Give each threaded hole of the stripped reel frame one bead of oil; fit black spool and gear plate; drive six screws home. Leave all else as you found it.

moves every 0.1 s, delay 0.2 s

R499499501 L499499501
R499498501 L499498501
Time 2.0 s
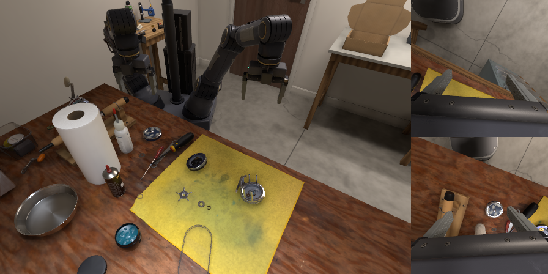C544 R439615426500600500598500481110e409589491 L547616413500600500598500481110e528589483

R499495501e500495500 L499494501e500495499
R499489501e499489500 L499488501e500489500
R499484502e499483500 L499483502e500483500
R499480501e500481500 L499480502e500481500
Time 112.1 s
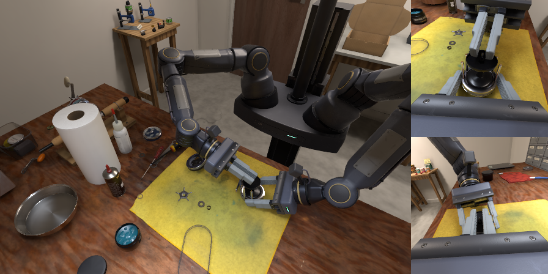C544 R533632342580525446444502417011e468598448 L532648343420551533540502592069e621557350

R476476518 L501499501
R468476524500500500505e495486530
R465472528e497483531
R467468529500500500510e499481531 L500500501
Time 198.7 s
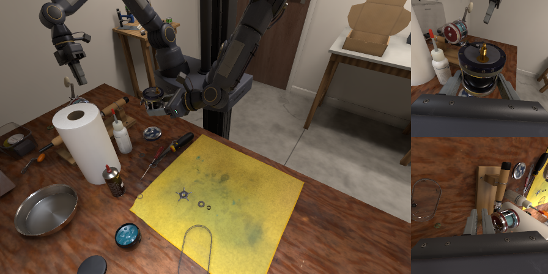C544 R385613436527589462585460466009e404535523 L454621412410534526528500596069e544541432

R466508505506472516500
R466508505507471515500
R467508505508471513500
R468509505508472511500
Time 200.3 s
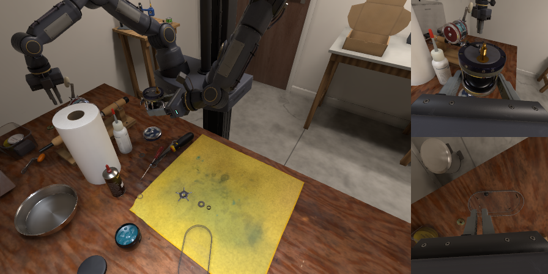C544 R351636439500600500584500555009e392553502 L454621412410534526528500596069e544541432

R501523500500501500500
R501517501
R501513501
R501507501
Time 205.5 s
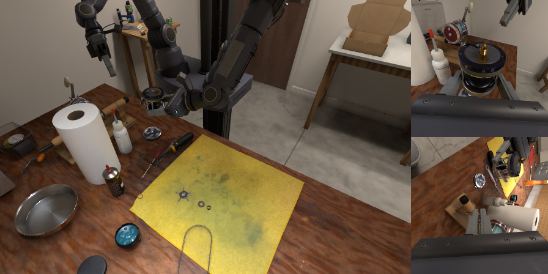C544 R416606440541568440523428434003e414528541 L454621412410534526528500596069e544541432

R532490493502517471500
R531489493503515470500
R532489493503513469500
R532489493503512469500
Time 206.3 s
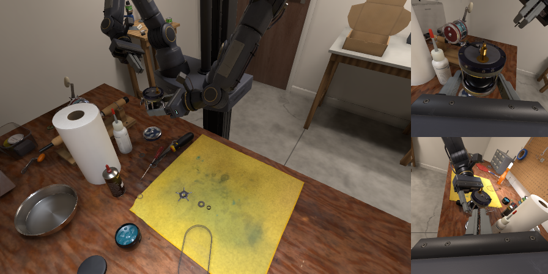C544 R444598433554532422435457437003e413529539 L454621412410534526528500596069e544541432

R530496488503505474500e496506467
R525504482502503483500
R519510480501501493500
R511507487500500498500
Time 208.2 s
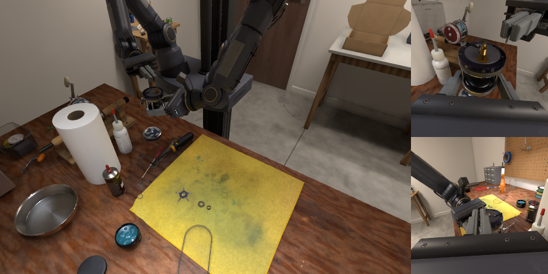C544 R456599419557510418418504443003e407535517 L454621412410534526528500596069e544541432

hold
hold
hold
hold
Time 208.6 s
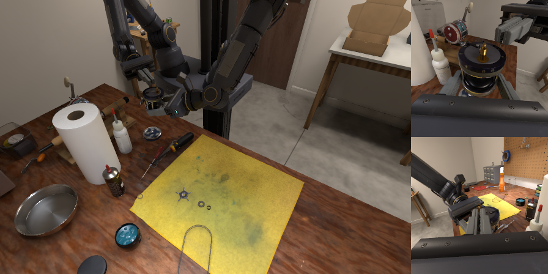C544 R455601419557510418418505443003e406536516 L454621412410534526528500596069e544541432

R500502501499500499500
R500505501
R500504501
hold
hold
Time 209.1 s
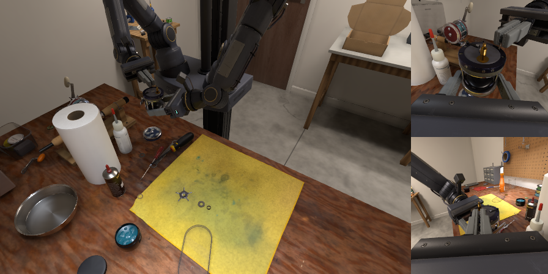C544 R455602418557509418418505443003e405537514 L454621412410534526528500596069e544541432

hold
hold
R500500501
hold
R500500501
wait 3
R501500502
hold
hold
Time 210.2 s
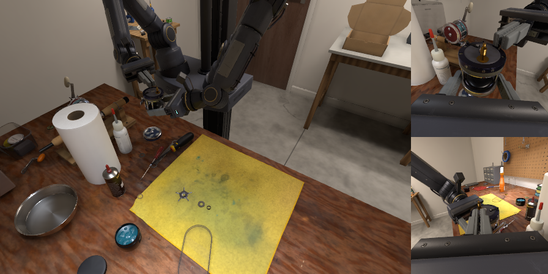C544 R455603418557509418418505443003e405537514 L454621412410534526528500596069e544541432

hold
R500499501
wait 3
R500500501
hold
hold
R500499501
hold
R500499501499500500509
hold
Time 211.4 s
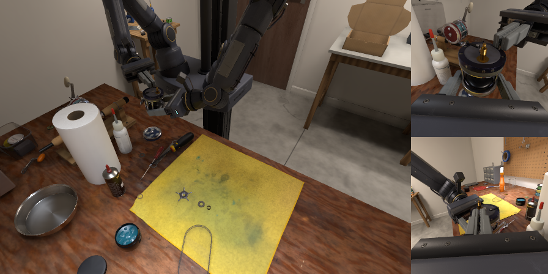C544 R455603418557509418418505443003e405537513 L454621412410534526528500596069e544541432

hold
hold
hold
hold
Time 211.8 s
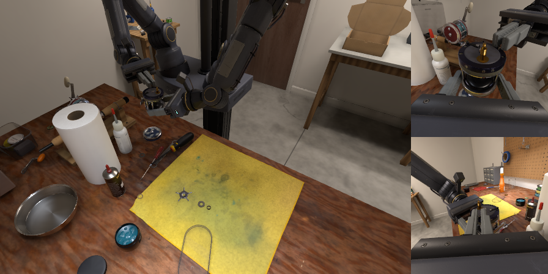C544 R455603418557508418418505443012e405538513 L454621412410534526528500596069e544541432

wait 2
R501500501498500502500
R502500501497500504500
R501500501498500503500
hold
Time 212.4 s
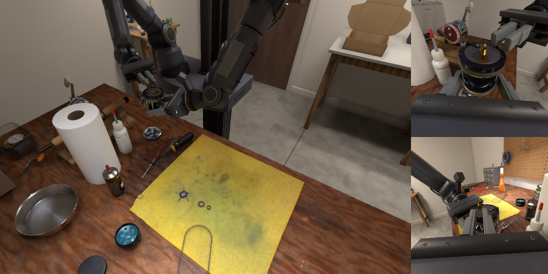C544 R455603418557508418418503443012e405538513 L454621412410534526528500596069e544541432

hold
R500499501500500501497
hold
hold
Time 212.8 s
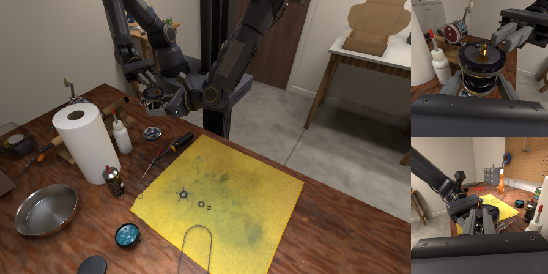C544 R455603418557508418418500443012e405538513 L454621412410534526528500596069e544541432

R501499501500500500497
hold
hold
hold
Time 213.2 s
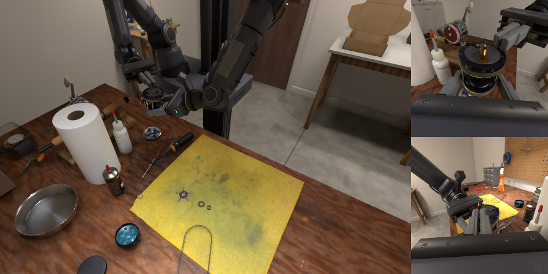C544 R455603418557509418418499443003e405537513 L454621412410534526528500596069e544541432

hold
R500499502
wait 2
R500500502
hold
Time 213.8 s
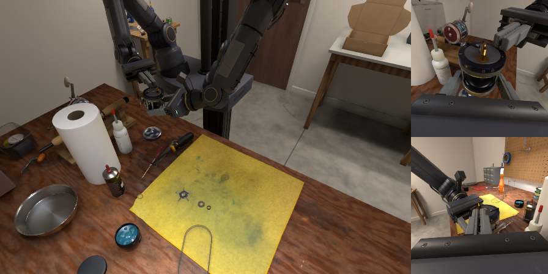C544 R455603418557509418418499443003e405537513 L454621412410534526528500596069e544541432

hold
R499499501
hold
hold
hold
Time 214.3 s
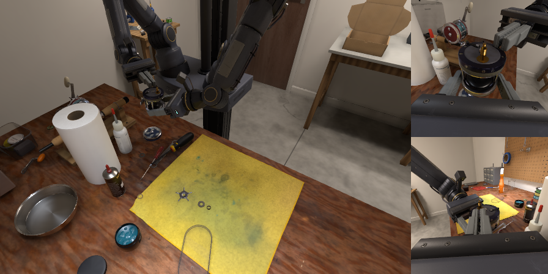C544 R455603418557509418418499443003e405537513 L454621412410535526528500596069e544541432

hold
hold
hold
R499499502
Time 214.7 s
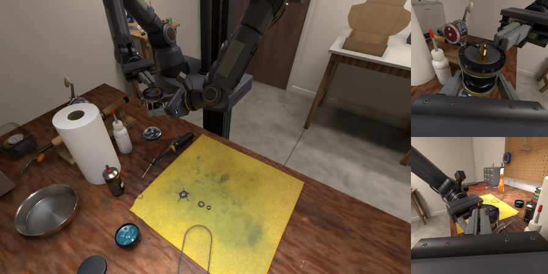C544 R455603418557509418418499443003e405537513 L454621412410534526528500596069e544541432

hold
hold
hold
R500500501
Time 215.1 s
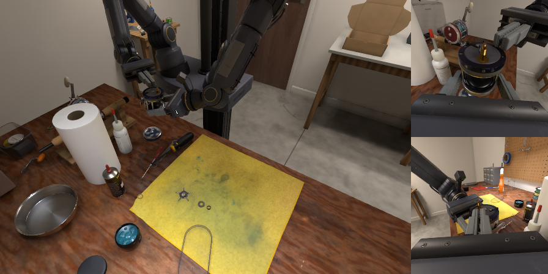C544 R454603419557509418418499443003e405537514 L454621412410534526528500596069e544541432

hold
hold
R501500502
hold
hold
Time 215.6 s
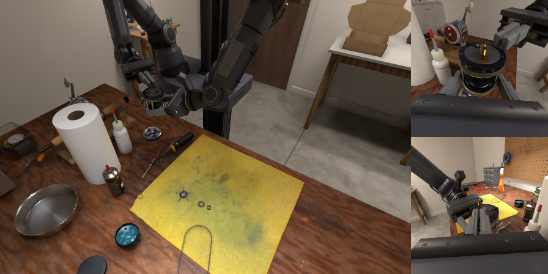C544 R454603418557509418418499443003e405537513 L454621412410534526528500596069e544541432

R500499501
hold
R500499501500500500509
hold
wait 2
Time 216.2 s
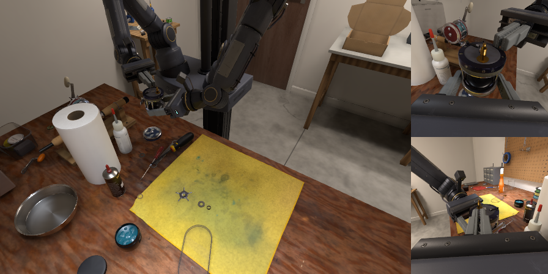C544 R455603419557509418418500443003e405537513 L454621412410534526528500596069e544541432

hold
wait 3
R498489505
R494480510
R483479523500500501500
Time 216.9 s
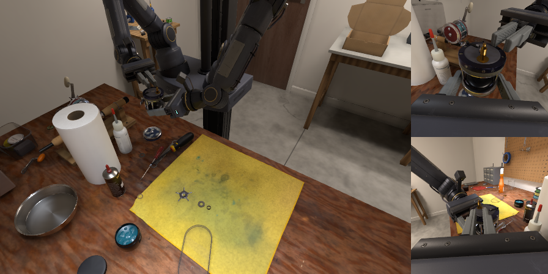C544 R455603419557509418418500443012e405537513 L454621412410534526528500596069e544541432

R471484532501499503500
R459494529505498510500
R452506519510498517503
R447514510512497522500
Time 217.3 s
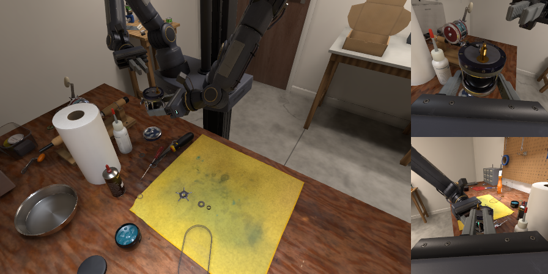C544 R445595429557512419418497442012e407532528 L454621412410534526528500596069e544541432

R446517506513496524500
R445518506514495525500
R445518507515493524497
R444518507515492524500
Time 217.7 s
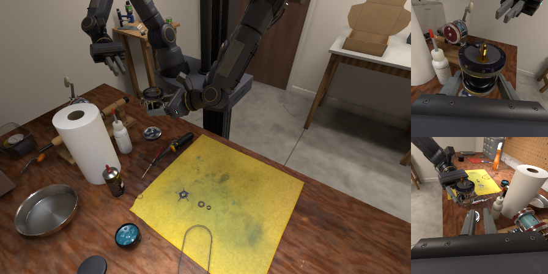C544 R422601432552544426425482437015e410530537 L454621412410534526528500596069e544541432

R444518507515492523500
R444517508516491523496
R446516508516490521500
R445515508517489521500
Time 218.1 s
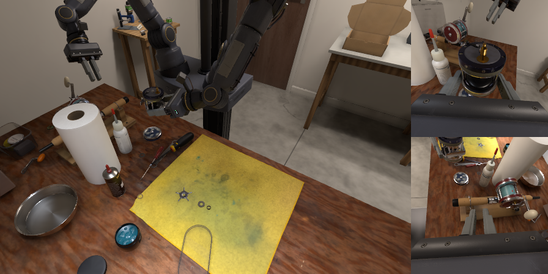C544 R398609435539574445441474424011e409531531 L454621412410534526528500596069e544541432

R445515508518488520497
R443515509518487519500
R444516509518487518500
R447520509518488516500
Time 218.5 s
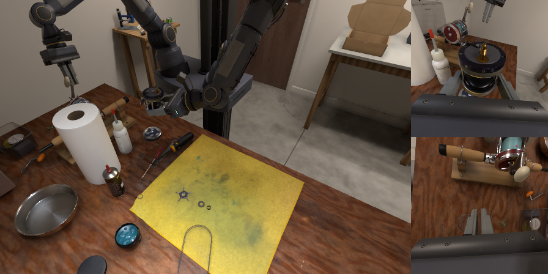C544 R373615438520594472462481410007e406535518 L454621412410534526528500596069e544541432

R455526507516489513500
R470539505511492508500
R489544503505497504500
R498531503
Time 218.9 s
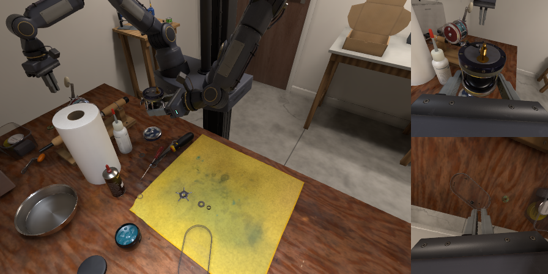C544 R352625441502600498480498402007e401546502 L454621412410534526528500596069e544541432

hold
hold
hold
hold
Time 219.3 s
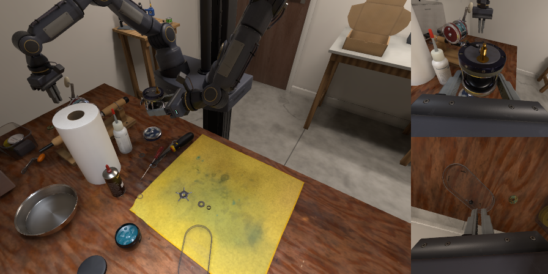C544 R350636442499600500481500402007e399550498 L454621412410534526528500596069e544541432

hold
hold
R501499500
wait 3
R502513501500499500500
R502526501
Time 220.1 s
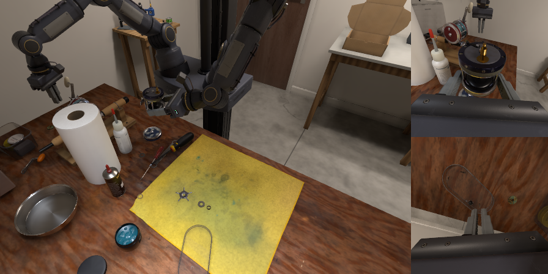C544 R350636441500600500481500402007e399550498 L454621412410534526528500596069e544541432

R501529502
R501524502
R501517501
R501513501
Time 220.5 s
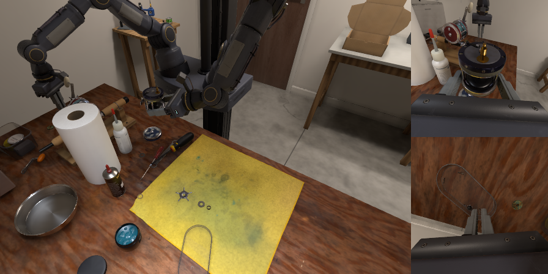C544 R351645441500600501482501402007e397553496 L454621412410534526528500596069e544541432

R501507501
hold
R500499501
hold
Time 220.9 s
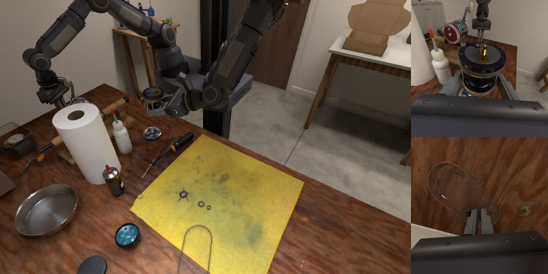C544 R351651441500600500482500402007e396555494 L454621412410534526528500596069e544541432

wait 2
R500501501
R500502500
R500502500
hold
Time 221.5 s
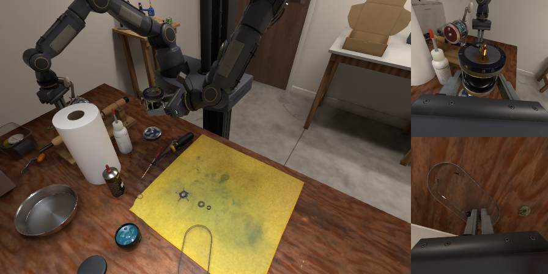C544 R351651441500600500482500402007e396555494 L454621412410534526528500596069e544541432

hold
R501500501500500500497
hold
hold
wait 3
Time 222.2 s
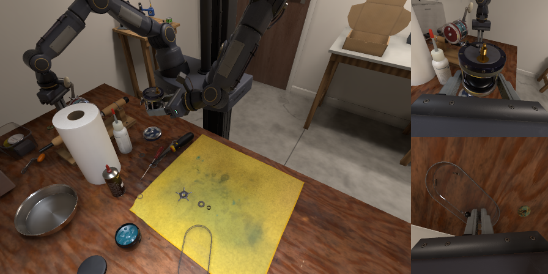C544 R351651441500600500482500402003e396556494 L454621412410534526528500596069e544541432

hold
R500500501500500500508
hold
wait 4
R501485502
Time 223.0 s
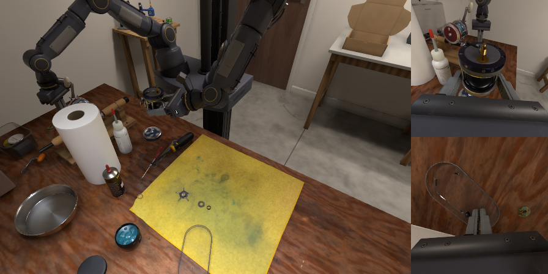C544 R351651441500600500482500402003e396556494 L454621412410534526528500596069e544541432

R503470504
R510462514
R518461525
R522462532
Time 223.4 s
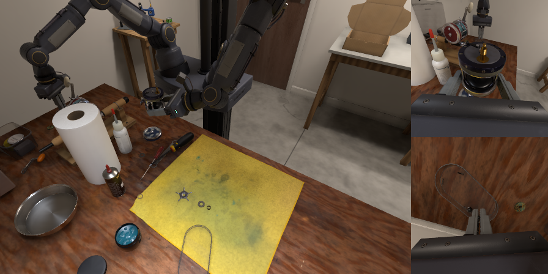C544 R352643442499600500482500402003e397553496 L454621412410534526528500596069e544541432

R524464534500500499500
R528464532498501498500
R534466525496503496500
R543471512491506492500
